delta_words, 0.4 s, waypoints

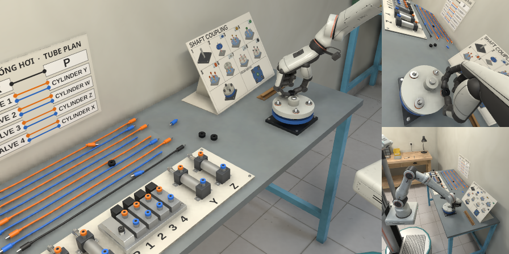R 343 804 1380, 0 100 0, -100 0 7, 2, tips 12 48 155, 38 81 156, 9 63 99, -14 59 88, -31 59 79. Base. Camera 880, -2 56 83, 100 4 0

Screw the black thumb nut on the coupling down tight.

R down 1 tipaway 0 close 2t513503497i491497497m500500500r500500499l501500499 B500500500
